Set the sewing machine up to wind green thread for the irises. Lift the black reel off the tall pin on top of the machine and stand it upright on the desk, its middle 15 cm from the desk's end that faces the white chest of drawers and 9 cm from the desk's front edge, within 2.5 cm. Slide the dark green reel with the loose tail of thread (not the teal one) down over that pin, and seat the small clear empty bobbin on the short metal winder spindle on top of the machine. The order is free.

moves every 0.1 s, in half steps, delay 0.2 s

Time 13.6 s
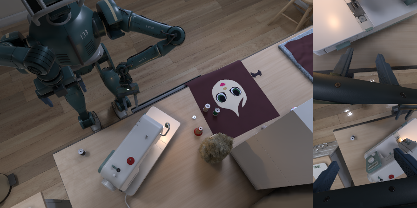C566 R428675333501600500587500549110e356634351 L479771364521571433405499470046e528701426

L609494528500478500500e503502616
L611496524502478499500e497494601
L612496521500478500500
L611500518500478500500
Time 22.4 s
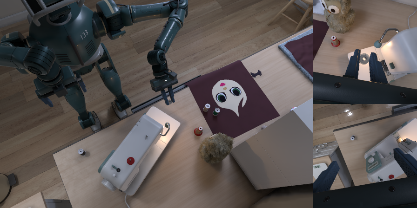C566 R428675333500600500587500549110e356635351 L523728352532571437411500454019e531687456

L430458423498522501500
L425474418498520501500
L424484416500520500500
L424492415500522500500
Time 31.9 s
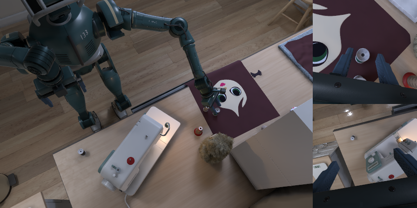C566 R428675333501600500587500549110e356635351 L596785371556576468450500414046e532706445

L510534497
L504518498
hold
hold
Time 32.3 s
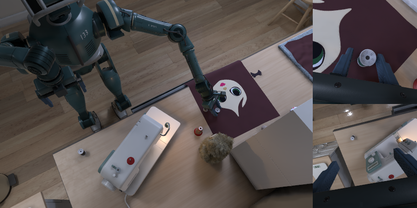C566 R428675333501600500587500549110e356635351 L599794371556577468450500414046e531711440

hold
L502500499500500500496
hold
L500500500500500500496
hold
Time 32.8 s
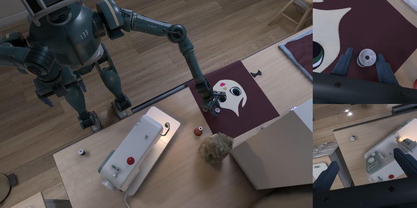C566 R428675333501600500587500549110e356635351 L599794370556576468450500414043e530712440

L501500502500500500496
L500500500
L500500500500500500496
hold
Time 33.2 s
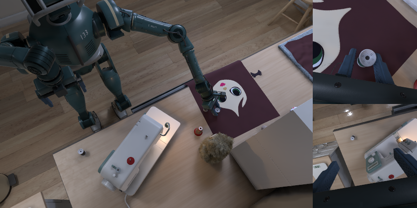C566 R428675333501600500587500549110e356635351 L599794370556576468450500414035e530712440

L500500500500500500496
hold
L500500500500500500496
hold
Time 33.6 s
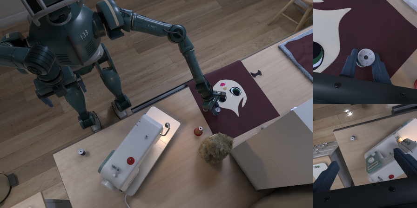C566 R428675333501600500587500549110e356635351 L599794370556576468450500414028e530712440

L500498500500500500496
L500490500500500500505
L500476500
L500458500
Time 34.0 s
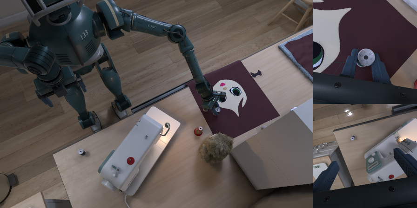C566 R428675333501600500587500549110e356635351 L599794370556576468450500414027e530712440

L498442501
L495436503
L491438504e505466529
L489452505e504474522
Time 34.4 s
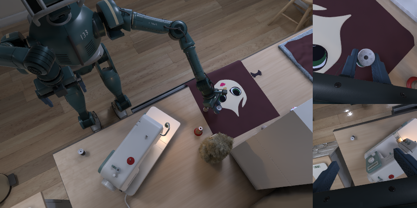C566 R428675333500600500587500549110e356635351 L598786371556576468450500414027e531708443

L492470506e501482520
L495488504
hold
L499500498
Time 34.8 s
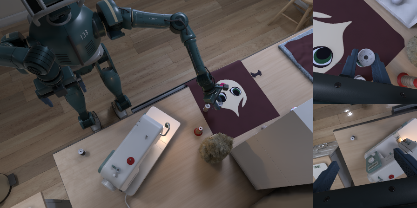C566 R428675333501600500587500549110e356635351 L597776371556577468450500414027e532702449

hold
L500498500
L499486498
L496470495
L482448486500504500500
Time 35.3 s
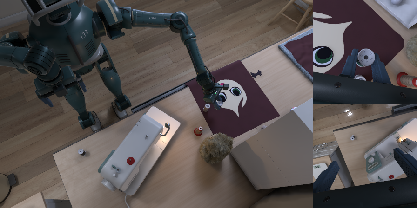C566 R428675333500600500587500549110e356634350 L596775372556577468450500413027e532702449

L466432476500510500500
L450424464500514500500
L435424453500518500500
L428428446502520499500
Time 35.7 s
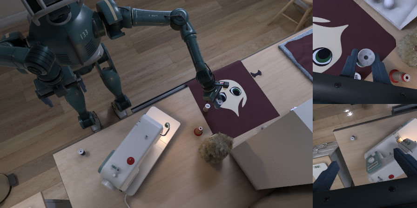C566 R428675333500600500587500549110e356634350 L594767370555576467448500415027e532699452

L425434445500520500500
L421436442500520500500e498474483
L421436442501520502500e498472477
L423434442501520502500e497472470
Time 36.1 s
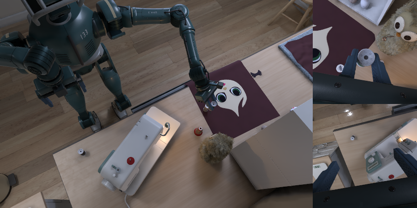C566 R428675333500600500587500549110e356634350 L578750358550576459436500423027e532694452

L423436442500520500500e496474469
L421436442500520500500e494472465
L421436442500520500500e493472461
L423436442500520500500e490470456
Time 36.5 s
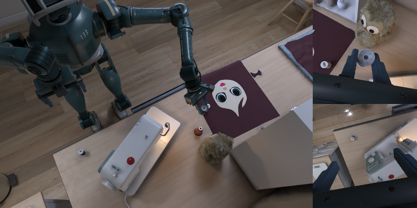C566 R428675333501600500587500549110e356635351 L562736346543577453426500433027e531689447

L421438442500520500500e487470455
L420438443500520500500e485470456
L418444444500520500500e483472451
L413448444500520500500e480472450
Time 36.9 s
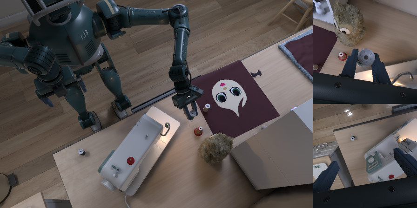C566 R428675333500600500587500549110e356635351 L545723334536577447417501444027e529682438

L407458445500520500500e478474449
L403464447498520501500e475476448
L400470448498520501500
L399476451500520500500
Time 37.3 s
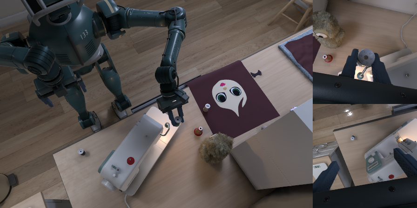C566 R428675333500600500587500549110e356635351 L527712322528577442410501457027e525676427

L395484453500520500500
L393490454500520500500e465488446
L392494456500520500500e461486446
L402496463500516500500e461488450
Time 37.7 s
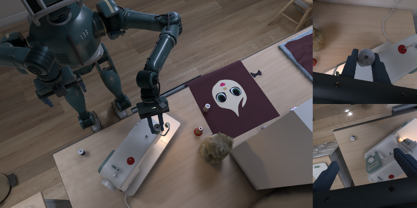C566 R428675333500600500587500549110e356635351 L505707311519577439404500471027e519673415

L414500468498512501500e465496455
L438502477e471494467
L459502484500504500500
L481500493
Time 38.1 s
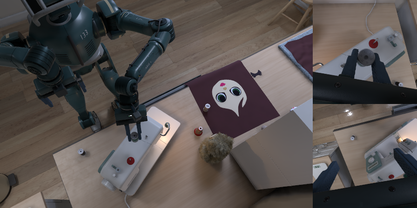C566 R428675333500600500587500549110e356635351 L484706303512577437402500482027e511671405

hold
hold
hold
L500500500
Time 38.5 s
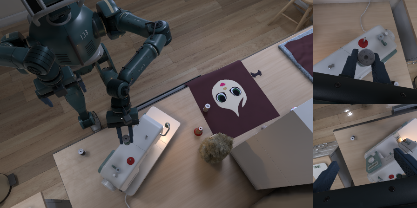C566 R428675333501600500587500549110e356635351 L479706301511577437401500484027e508670402

hold
hold
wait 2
L502500490
L504500476
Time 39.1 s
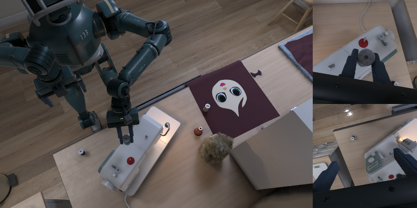C566 R428675333501600500587500549110e356635351 L479706301511577437401500484027e508670402

L507502459
L508502447
L509500445
L511500448
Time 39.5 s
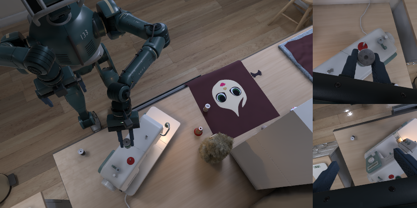C566 R428675333501600500587500549110e356635351 L480706296511577437401500484027e505671399

L507504463
L504510480
L501512493
L501516497
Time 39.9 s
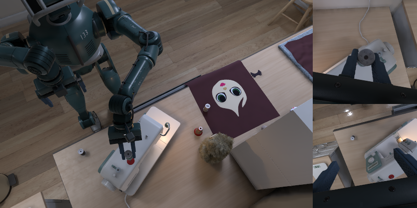C566 R428675333501600500587500549110e356635351 L482707286511577437401500484027e499674391

L500518500
L500518500
L500528500
L500538500e507512501
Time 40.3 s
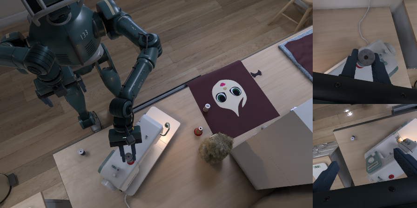C566 R428675333501600500587500549110e356635351 L482710285511577437401501484027e499676391

L501542502e507510501
L501538502
L500530500501500502500
L500522500
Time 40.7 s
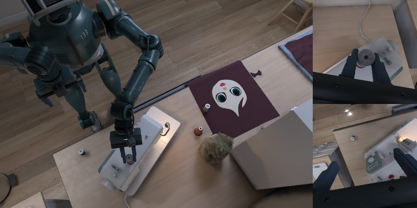C566 R428675333501600500587500549110e356635350 L482717285511577437401501484027e500678391

L500512500
hold
hold
L500506500502500499523
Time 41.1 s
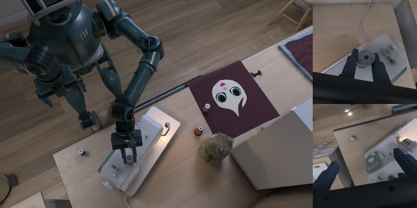C566 R428675333501600500587500549110e356635350 L482721285510577436401500484027e501680391

hold
L500506500
hold
hold
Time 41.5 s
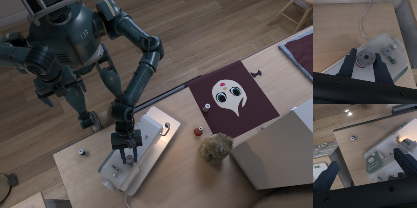C566 R428675333501600500587500549110e356635350 L482722285511577437401501484033e501680391

hold
hold
L499492507
L498484514
L495470527
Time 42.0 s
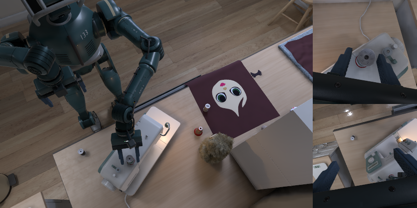C566 R428675333501600500587500549110e356635351 L482722285511577437401501484050e501680391

L493458541
L491450560
L489450574e533462551
L487456575e529462551
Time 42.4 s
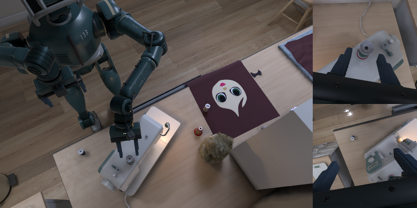C566 R428675333501600500587500549110e356635350 L481716290511577437401501484050e504677395

L487464566
L490474549
L496484533
L497492517
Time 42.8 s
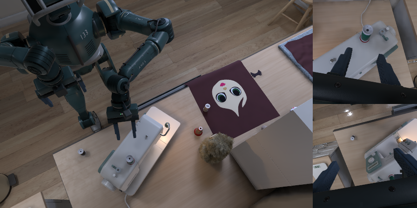C566 R428675333501600500587500549110e356635350 L479707305511576436401500484050e510670405

hold
hold
L500500500
hold
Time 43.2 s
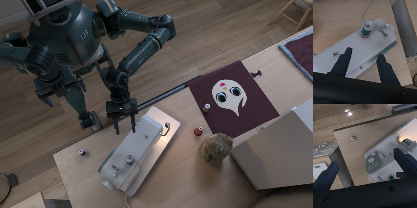C566 R428675333501600500587500549110e356635350 L478704310511577437401500484050e512668408

hold
hold
hold
hold
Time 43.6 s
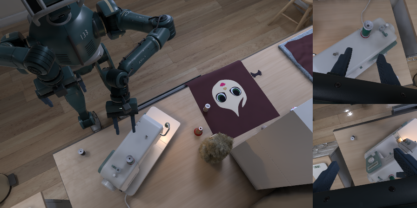C566 R428675333501600500587500549110e356635351 L478704310511577437401500484050e512668408

hold
hold
hold
hold
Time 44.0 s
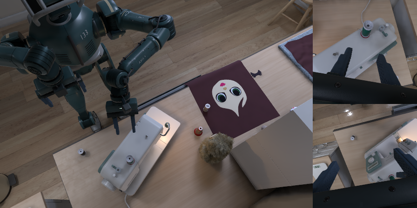C566 R428675333501600500587500549110e356635351 L478704310511577437401500484050e512668408

done
